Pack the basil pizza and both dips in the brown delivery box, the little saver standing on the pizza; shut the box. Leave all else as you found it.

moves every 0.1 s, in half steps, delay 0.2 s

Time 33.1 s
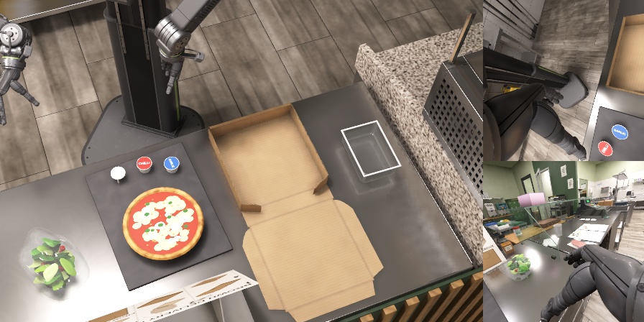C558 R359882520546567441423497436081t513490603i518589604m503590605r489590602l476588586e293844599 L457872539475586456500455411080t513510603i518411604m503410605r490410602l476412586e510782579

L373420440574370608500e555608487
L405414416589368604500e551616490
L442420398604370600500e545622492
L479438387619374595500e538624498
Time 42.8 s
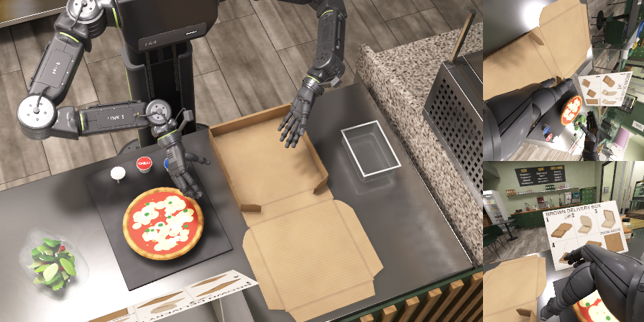C558 R482888474573567483480497402081t515491604i518591604m503590605r489590602l476588586e382850494 L535877513420478444493411545041t558427573i529377578m505368582r481377580l459396569e570871624

Rt525564469i508519483m501533478r493524484l488514486
Rt503542477r494521482l488513485
Rt495520488i502508491l490508489
Rt496509495
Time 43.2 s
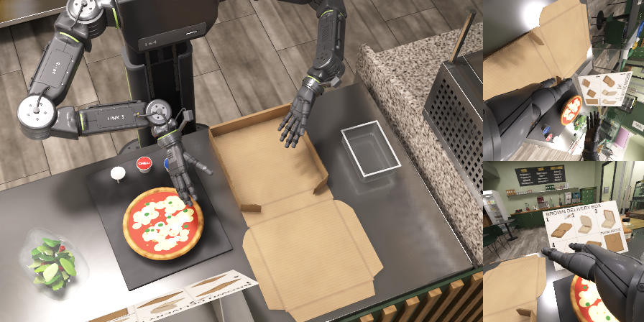C558 R482888474573567483480497402050t564559581i527616586m504627588r483615588l467598578e382850494 L535877513420478444493411545041t558426573i529377578m505368582r481377580l459396569e570871624

Rt497505497i500504495r500501499 Lr500499499
R484496496508500495500r500500499 L486498493502502501500
R460492487521500489500t497502499i500499501m500498503r500498502l500501499 L468496482504504501500i500502503m500503503r500501501l500501502
R439490481533500485500t497502499i500497504m500494507r500495505l500499501 L452494469506506502500i499505506m500506507r500505505l501503504
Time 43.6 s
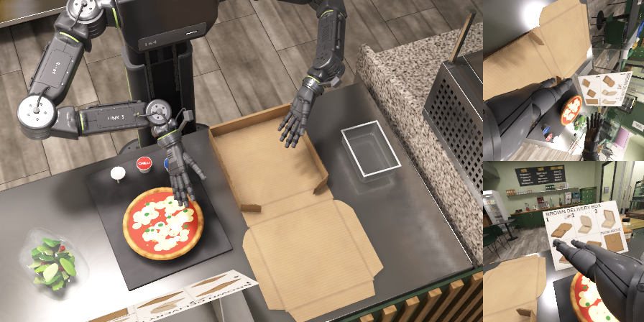C558 R482888474573567483480497402041t559573573i528621580m504632582r481624579l459602572e382850494 L535877513420478445494411545041t558426573i529377578m505368582r481377580l459396569e570871624

R429488478539500481500t496503499i499494506m500491510r501493507l501497504 L443494464507506503500t499499499i499508509m500509510r501508509l501505506
R429486478539500481500t496503499i499494505m500491509r501494505l501495505 L441494463508506501500i499507507m500512512r501510510l501505506
R429486478539500481500t496503499i499494506m500490509r501496503l502495505e424468542 L443494464508506501500t501500500i500498498m500498498r500498498l500500499
R431486478539500481500t503498501i501505495m500505494r499507492l499503497 L445494464507506503500t501501500
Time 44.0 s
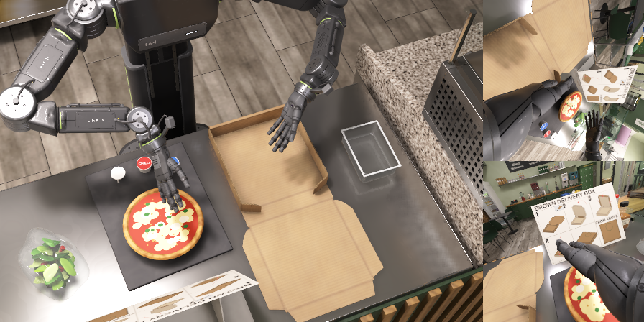C558 R473886471579561496480518404033t555575572i528616586m504625590r482615589l460600574e370848498 L527877508418479447497409542034t557426573i528383585m505375590r482382586l460400574e571873617

R430486480539500481500r499508491 L445496464509506504500
R431486478539502481500 L445496464509506504500
R431488478539502481500r499505494 L443494464508506501500m500499499
R431488478540500479500 L445494464507506503500
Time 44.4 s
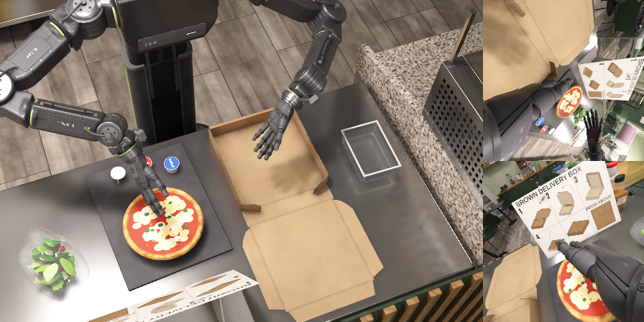C558 R461884467585551509484543411036t556575573i528619583m504627587r482617587l459601573e357842506 L517876501417480449500407537037t558426573i528380582m505372587r481379583l460400575e570877606

R433488479540500479500 L445494464507506503500
R433488479539500481500 L445496464507506503500
R434488482539500481500 L445496464507506503500
R434488482539500481500 L448496463507506503500
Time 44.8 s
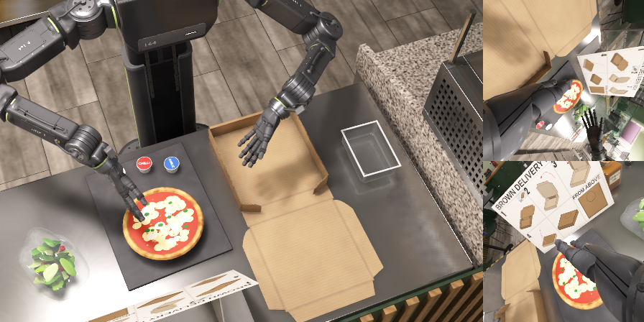C558 R449881463591536520490565425038t557574573i528620582m504629586r481618586l459601573e349840513 L507875494415481451503405532038t558426573i528380582m505371586r481379583l460400575e567881595

R434488482540500479500 L448498463507506503500
R434488482540500479500 L449502464508506501500
R435488484540500479500 L451508465508506501500
R435488484539500481500 L455516466506504502500
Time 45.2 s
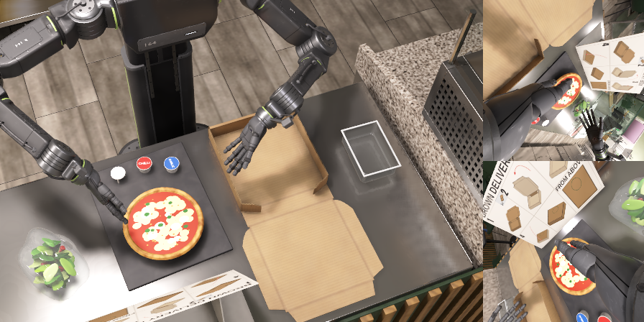C558 R437879460595519526499582443038t557574573i528620582m504629586r481618586l459601573e346841518 L497875487413481454506404527038t558426573i528380582m505371586r481379582l460400575e562884583

R436488482539500481500 L461524466504502501500
R439494481539500481500 L469530469504502501500
R443502481538500478500e516508480 L477536470
R460522476535500481500 L482542474
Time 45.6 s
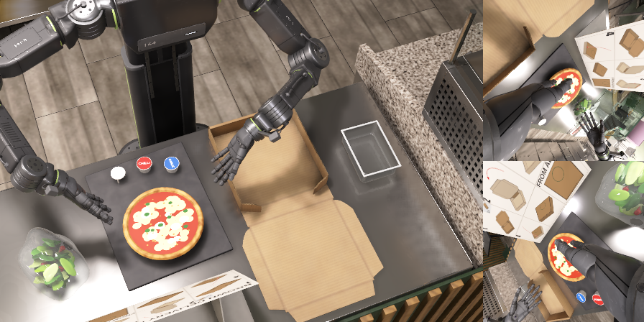C558 R425877456596501528509593465038t557574573i528620582m504629586r481618586l459601573e345842519 L490878480412482456508403524038t558426573i528380582m505371586r481379582l460400575e556886574

R480546473530500483500 L488546476
R505570474521500489500 L491548478
R528582476 L491548478
R533568485e541544471 L494536483
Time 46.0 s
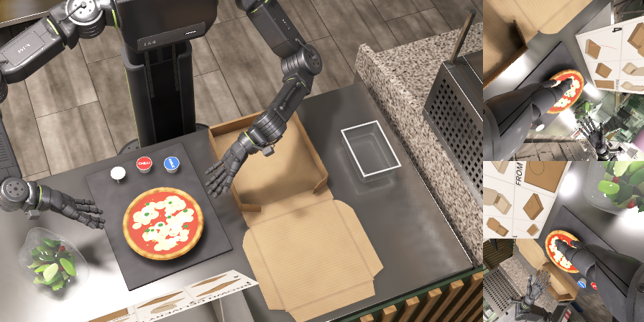C558 R418882451595484527521597486038t557574573i528620582m504629586r481618586l459601573e349844515 L486886475412482456508403523038t558426573i528380582m505371586r481379582l460400575e551888570

R524540494e525534486 L496520492
hold
hold
hold
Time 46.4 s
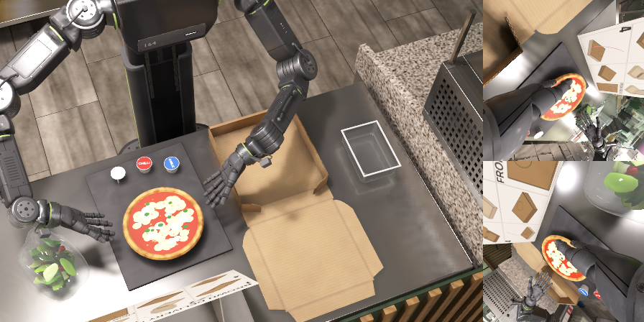C558 R423892448595481526522597489038t557574573i528620582m504629586r481618586l459601573e356852509 L485892472412482456508403523038t558426573i528380582m505371586r481379582l460400575e548890568

hold
hold
hold
R502496505 L505498504
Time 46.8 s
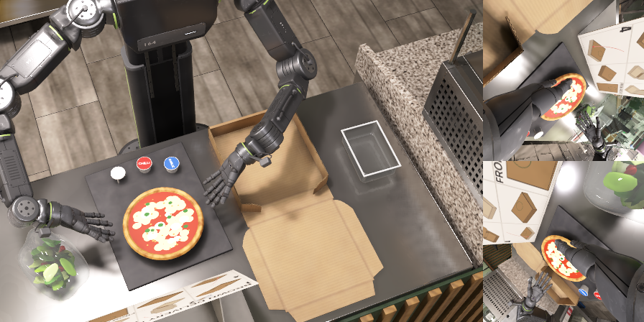C558 R423892448595482526522597488038t557574573i528620582m504629586r481618586l459601573e356852509 L485892472412482456508403523038t558426573i528380582m505371586r481379582l460400575e548890568

L505498504
hold
hold
hold
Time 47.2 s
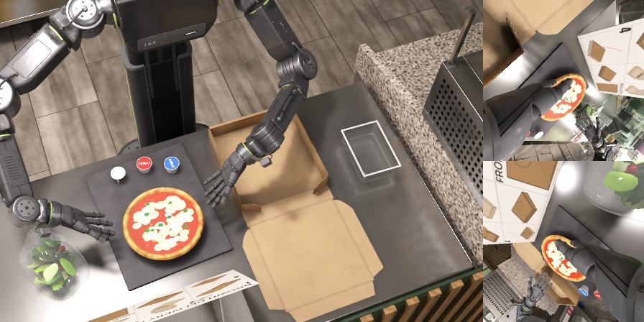C558 R423892448595482526522597488038t557574573i528620582m504629586r481618586l459601573e355852509 L485892472412482456508403523038t558426573i528380582m505371586r481379582l460400575e548890568

R513522500 L496524494
R522546498e527540491 L492548486
R525560501e531550492 L488560487
R522558504 L485556490
R524544509 L479546494500500500500
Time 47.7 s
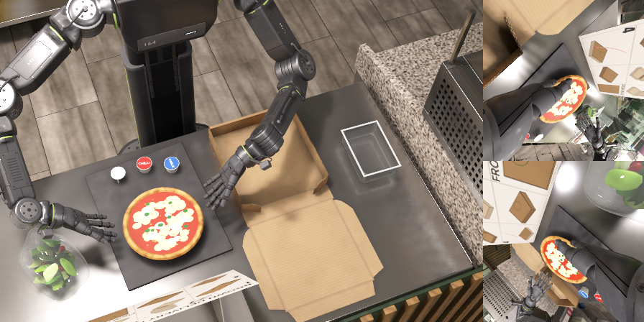C558 R425896448595482526522597488038t557574573i528620582m504629586r481618586l459601573e357854509 L485896471412482456508403523038t558426573i528380582m505371586r481379582l460400575e546891568

R527532514e515530501 L476532495
R529520515e509524504 L474520495
R527508514e505518504 L477508493
R520492510e501508503 L482492496
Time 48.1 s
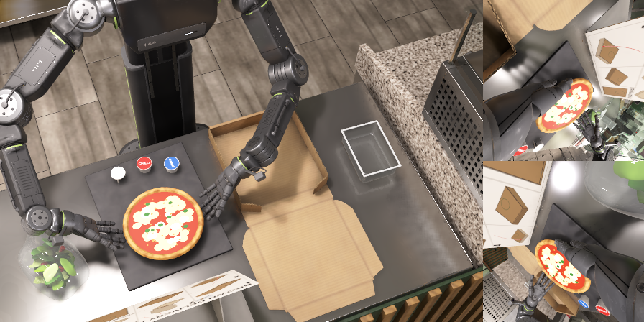C558 R429905449595482526522597488038t557574573i528620582m504629586r481618586l459601573e361861508 L481905468412482456508403523038t558426573i528380582m505371586r481379582l460400575e541894567

R512480507r500504495e497500503 L490480498
R509468505r500504495e493492502 L496470500
R507462505r500503496e493490502 L496462500i500501501
R507454505r500502497 L497456503i500502501
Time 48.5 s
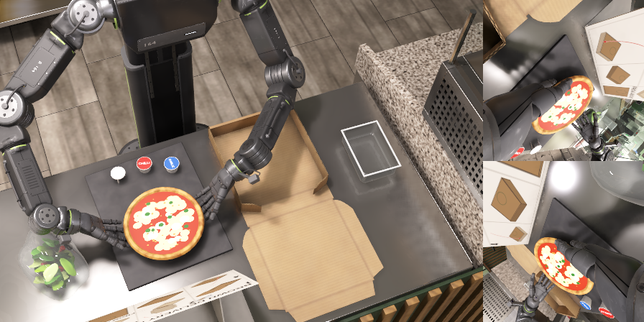C558 R432905450595482526522597488038t557574573i528620582m504629586r481620584l459601573e360863509 L478905467412482456508403523039t558426573i528379581m505371586r481379582l460400575e540894565

R505448504i500499501 L497448503m500502501
R502444505i500498501 L497444503i500502501
R502446505501500498500 L497446501i500501500
R503462503r501500499 L499462504m500499499
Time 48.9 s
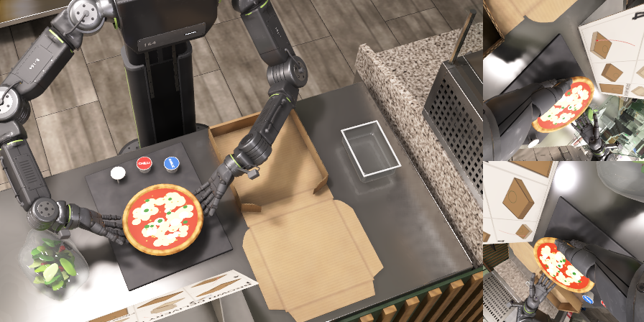C558 R433898450595483526521597488038t557574573i529621581m504629586r481623581l459601573e358860510 L478898467412483456507403522038t558426573i529380582m505371586r481379582l460400575e541892564

R505480504r501500499 L499478504i499500499
R505492504r501500498 Li499500498
Ri500500501r500501497 Li499499497
Rr500501496 Li499499496
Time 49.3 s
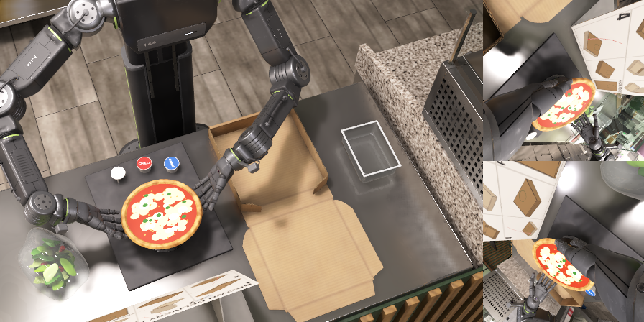C558 R433891450595482526521597488037t557574573i529619582m504629586r481623581l459601573e356857510 L477891467412483456507403522038t558426573i529381583m505372586r481379582l460400574e543890562

R508496507r500502496 L504496508i499498495
R530496528r500499499 L528496528i500498495
R556496551i499499502r500498503 L555496548i500499500e545498545
R575496567m501499501 L574496564i500501503r500502502
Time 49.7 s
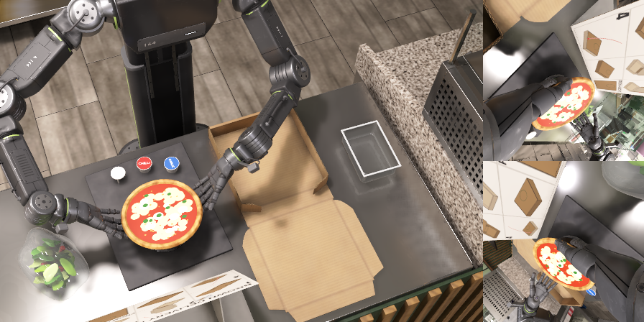C558 R433891450595482526521597489038t557574573i529621581m504629585r481624578l459601573e356857510 L477891467412483456508403523038t558426573i528380580m505371586r481378581l460400574e543890562

R582496571m501499502r500498504 L580496571i500502504
R582496571i499497503 L580496571r500502503
R580498571e503498497 L578498570i500501502
R578498570 L577498569m499500501
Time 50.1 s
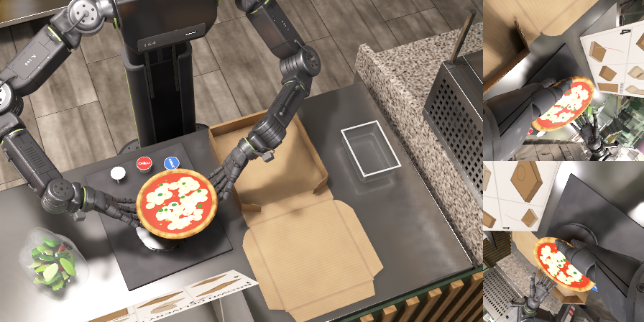C558 R444891460595482526521597488039t557574573i529621581m505629585r481622581l459601573e354858512 L489891476412483455508403522039t558426573i528379580m505371585r481378581l460400574e552889573

R580496571i499498502m500498502r500498502 L578498570r500503504
R582496571 L578496570i500502502m500500501r501504504
R581496573 L578496570
R580496571i499499502 L578496570
